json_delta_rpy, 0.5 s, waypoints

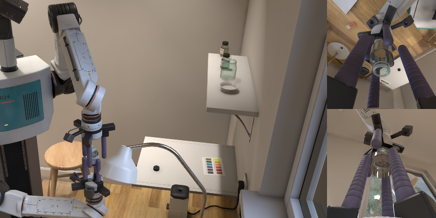R 578 81 370, 0 0 100, -35 -94 0, 41. L 579 81 373, 0 0 -100, -97 -26 0, 64. Camera 1595 -473 1202, -67 57 -48, 62 78 5

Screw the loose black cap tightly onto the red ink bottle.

{"right": {"position": {"x": -0.2, "y": 0.0, "z": 0.6}, "grip": 0.28}, "left": {"position": {"x": 0.0, "y": -0.5, "z": 13.2}}}
